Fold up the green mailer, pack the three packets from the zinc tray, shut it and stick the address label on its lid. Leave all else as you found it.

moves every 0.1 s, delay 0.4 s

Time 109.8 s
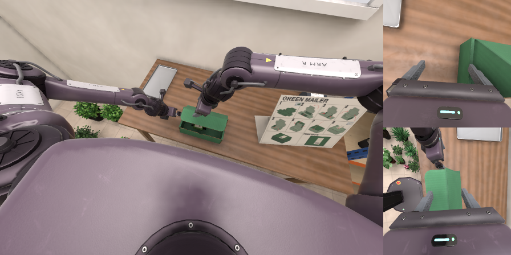C565 R507624334473592529528479594072e594543292 L474668352528588538594482471110e395561307

hold
R501519497
R501537494
R500535489
R498524487
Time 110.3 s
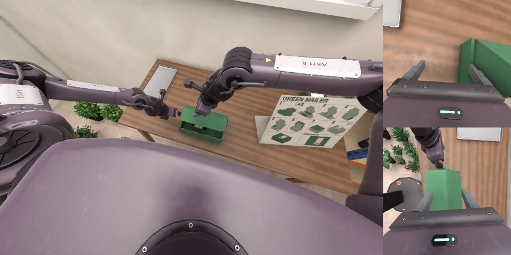C565 R507624333473592529528479594072e594543292 L474668352529588538594482471110e395561307

R497520486
R497521488e497509502
R499521495
R502520502
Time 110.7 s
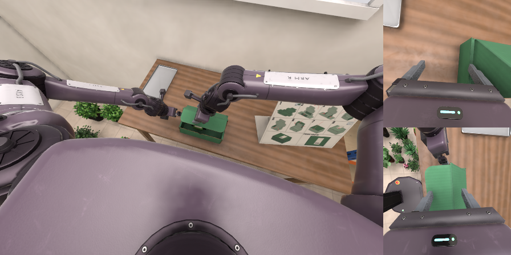C565 R506636330473592529529479594072e594549292 L474668352529588538594482471110e395561307

R503517506502500499500
R504513507504500499500
R504511508503500499500
R505511510
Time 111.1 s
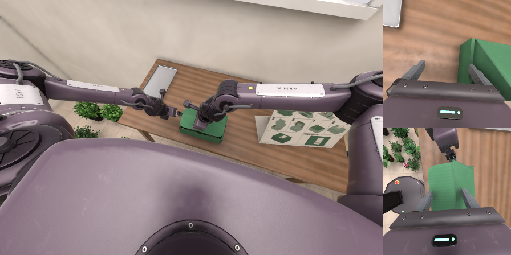C565 R505645327473592529528479594072e593554292 L474668352529588538594482471110e395561307

R505511511499500500500
R504511509
R502511504505500499500
R500512499510500497500
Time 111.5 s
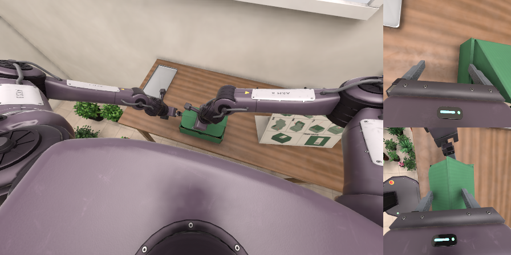C565 R506651331474591532528476593072e592557293 L474668352529588538594482471110e395561308

R500512496508500498500
R500512495504500499500
R498510492e496504501
R497507489498500500500e497503501
